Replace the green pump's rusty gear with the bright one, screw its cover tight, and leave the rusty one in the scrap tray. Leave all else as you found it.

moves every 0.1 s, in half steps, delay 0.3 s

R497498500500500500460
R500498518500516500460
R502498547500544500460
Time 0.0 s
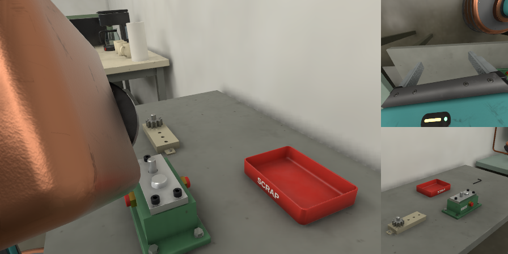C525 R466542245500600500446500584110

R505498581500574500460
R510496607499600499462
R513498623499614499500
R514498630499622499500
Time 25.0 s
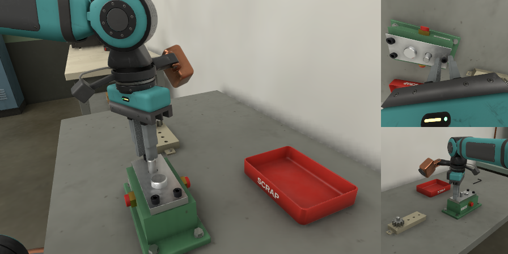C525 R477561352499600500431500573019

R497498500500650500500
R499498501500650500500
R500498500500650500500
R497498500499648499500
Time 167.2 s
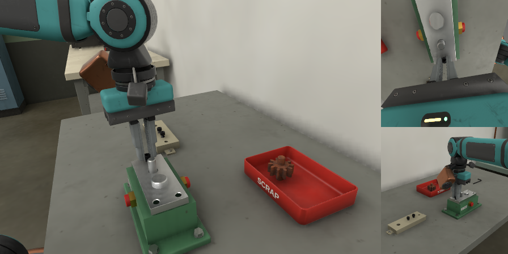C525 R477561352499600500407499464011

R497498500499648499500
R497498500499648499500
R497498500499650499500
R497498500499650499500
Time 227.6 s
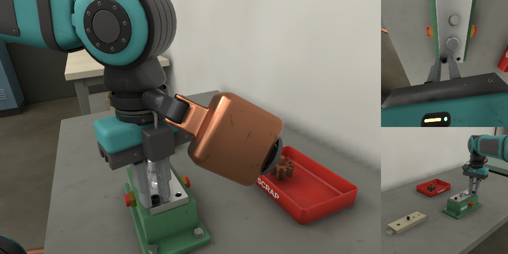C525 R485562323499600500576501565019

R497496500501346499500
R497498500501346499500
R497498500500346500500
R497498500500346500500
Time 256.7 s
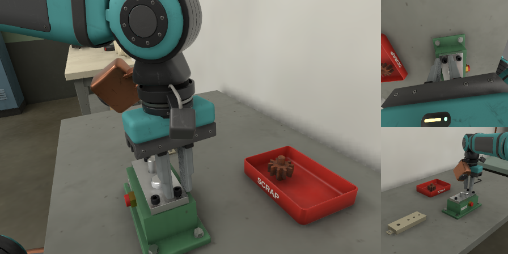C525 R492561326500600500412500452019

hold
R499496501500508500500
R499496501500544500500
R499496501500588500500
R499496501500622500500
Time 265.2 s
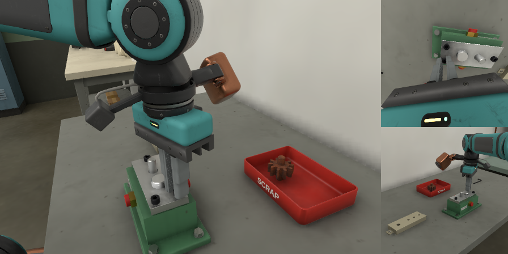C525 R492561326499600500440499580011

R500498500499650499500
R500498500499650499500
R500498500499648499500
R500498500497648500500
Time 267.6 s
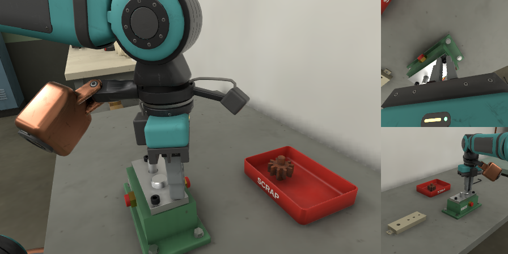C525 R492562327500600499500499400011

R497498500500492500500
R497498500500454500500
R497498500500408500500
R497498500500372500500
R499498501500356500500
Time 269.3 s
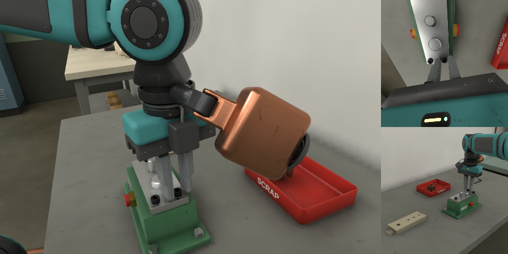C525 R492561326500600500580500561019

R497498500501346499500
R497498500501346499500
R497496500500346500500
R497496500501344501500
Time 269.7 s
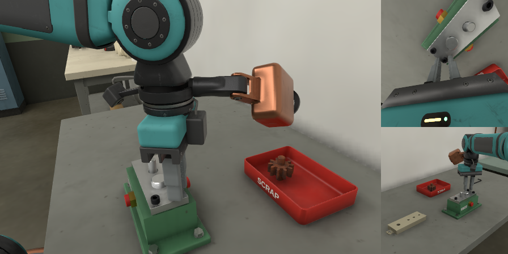C525 R492562327500600500509500600019

R497498500501344501500
R497498500501346501500
R499498501500346500500
R499498501500346500500
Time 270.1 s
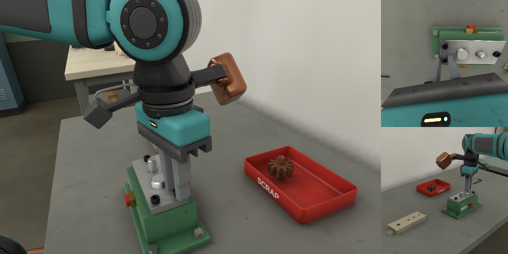C525 R492561326500600500432500574019

R499498501500346500500
R497498500500346500500
R497498500500346500500
R496496501499352501500
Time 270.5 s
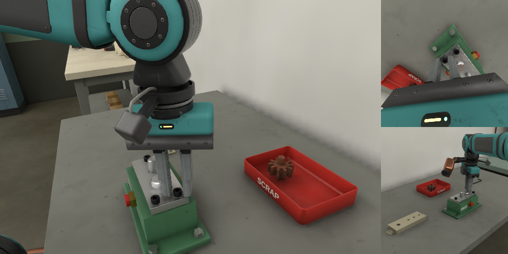C525 R492561326500600500400500499019

R496496501499390501500
hold
R497498500
R499498501500492500481
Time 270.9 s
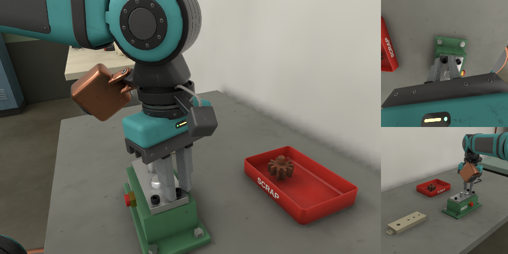C525 R492562326500600500433500426019

hold
hold
hold
R497498500500508500500
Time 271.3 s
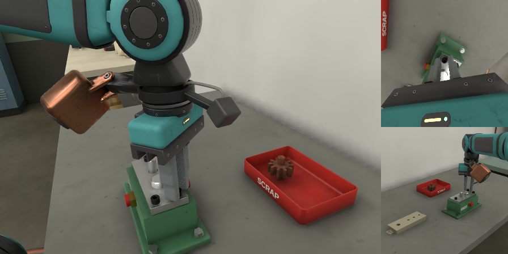C525 R492561326500600500455500410019

R497498500500546500500
R497498500500590500500
R497498500500626500500
R497498500500644500500
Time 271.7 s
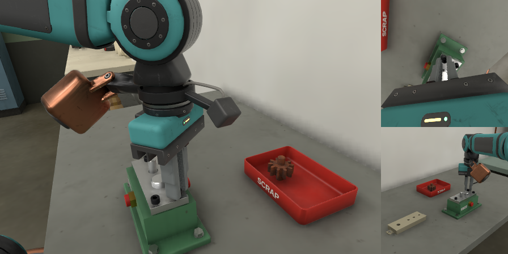C525 R492561327500600500454500411012

R497498500500652500500
R497498500500654500500
R497498500500654500500
R499498501499654499500
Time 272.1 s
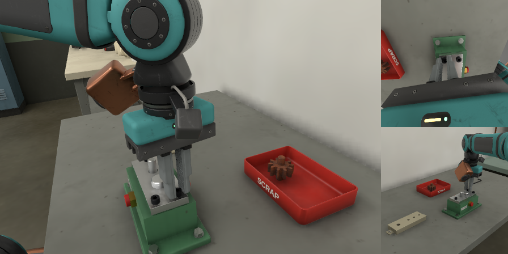C525 R492562327499600500410499457012

R499498501499654499500
R499498501499654499500
R499498501500654497500
R499498501500654497500
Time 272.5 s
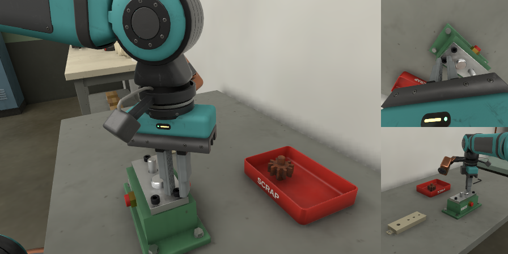C525 R492562327499600500407499538012

R497498500499654499500
R497498500499654499500
R497498500499656499500
R497498500499656499500
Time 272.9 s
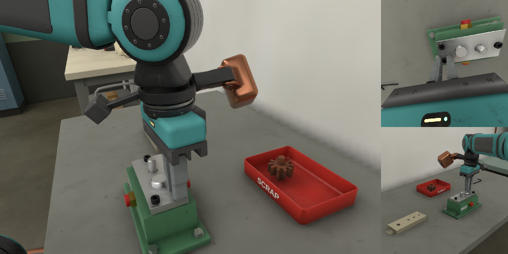C525 R492562327499600501465499594012

R499498499497656500500
R499498499499654501500
R499498499499654501500
R497498500499654501500
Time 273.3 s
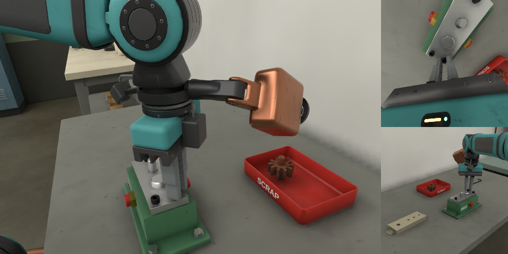C525 R492562327500600501546499589012

R497498500499654501500
R497498503499654501500
R499498501499654501500
R499498501500656500500
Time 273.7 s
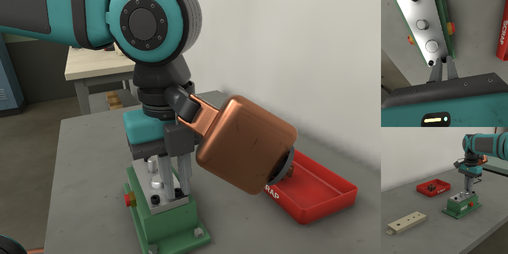C525 R492562326500600500597500526012

R499498501500656500500
R499498501500656500500
R497498500500656500500
R497496500500648500500
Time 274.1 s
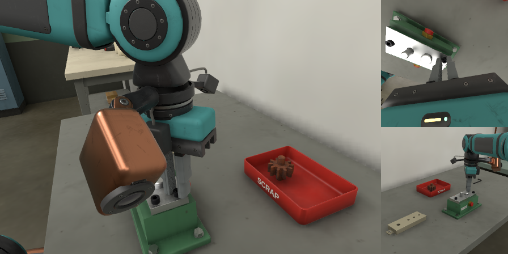C525 R492562327500600500584500446013

R497496500500608500500
R497496500501564501500
hold
hold
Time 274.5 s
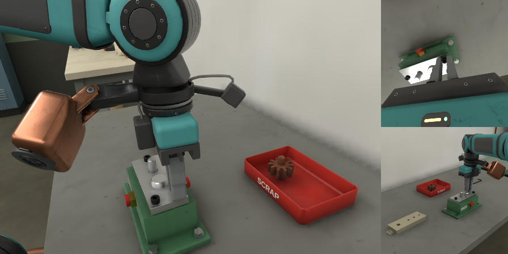C525 R492562327500600499519499402012

hold
hold
R497498500499500499510
hold
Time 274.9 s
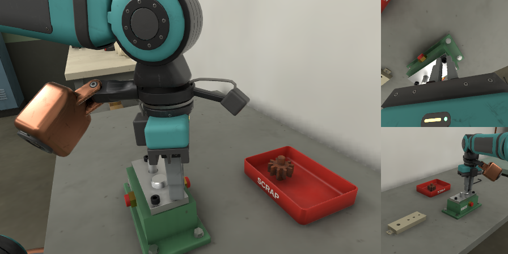C525 R492562327499600500500500400012

R499498501
hold
R499494501
R497474500
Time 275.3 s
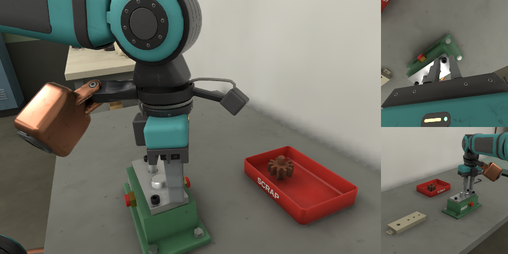C525 R492562326500600500500500400022

R496450501500500500538
R490418501
R480396505
R460390509
R440396514
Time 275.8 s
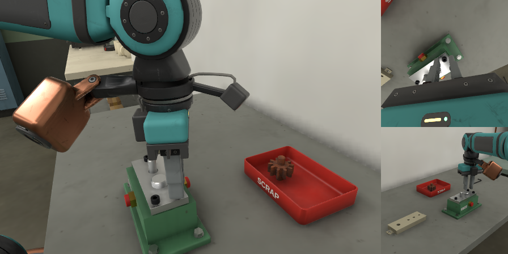C525 R492559327500600499500499400032

R434416513
R438436512
R457460509
hold
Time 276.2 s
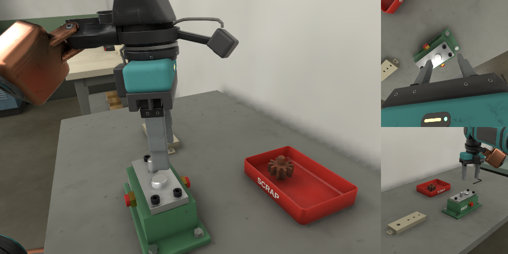C525 R488544328500600499500499400060

hold
hold
hold
hold
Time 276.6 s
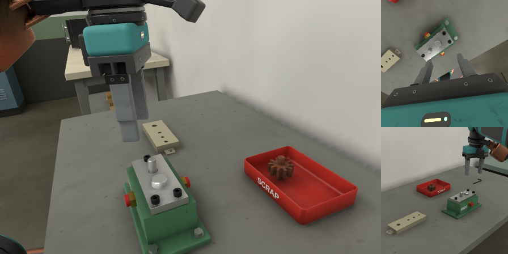C525 R480536329500600499500499400060

hold
hold
hold
hold
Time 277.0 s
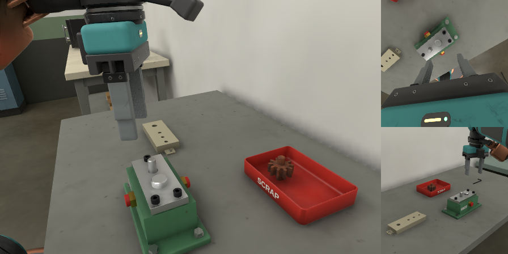C525 R480535329500600499500499400060

hold
hold
hold
hold
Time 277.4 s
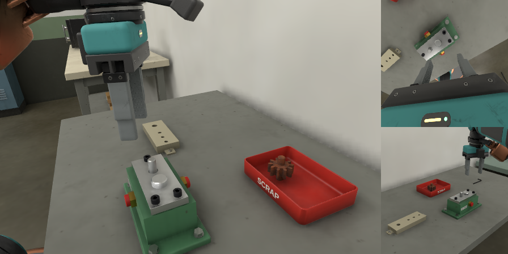C525 R480535329500600499500499400060

done
